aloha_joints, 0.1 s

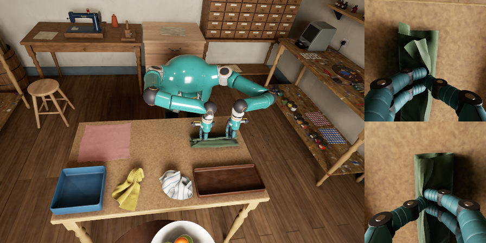R joints 129 37 -85 91 -75 84 81, 478 32 69, -2 0 -100, -100 1 2, 0, tips 0 -5 143, 12 6 145, -12 6 145. L joints 97 68 -50 111 -86 103 66, 480 192 77, -2 -1 -100, 100 0 -2, 0, tips 0 5 142, 12 -6 145, -12 -6 145. Torso joints 370. Base. Camera 1290 -266 1000, -71 14 -69, 13 99 7
[1.694, 1.180, -0.881, 1.933, -1.493, 1.790, 1.150, 0.00, 0.000, 0.005, 0.142, 0.012, -0.006, 0.145, -0.012, -0.006, 0.145, 2.246, 0.653, -1.492, 1.590, -1.301, 1.459, 1.407, 0.00, 0.000, -0.005, 0.143, 0.012, 0.006, 0.145, -0.012, 0.006, 0.145, 0.370, 0.000, 0.000, 0.000]

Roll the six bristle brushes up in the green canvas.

[1.691, 1.157, -0.896, 1.878, -1.517, 1.784, 1.112, 0.00, 0.000, -0.003, 0.139, 0.012, 0.001, 0.141, -0.012, 0.001, 0.142, 2.231, 0.637, -1.495, 1.536, -1.303, 1.462, 1.365, 0.00, 0.000, 0.003, 0.139, 0.012, -0.001, 0.142, -0.012, -0.001, 0.142, 0.370, 0.000, 0.000, 0.000]
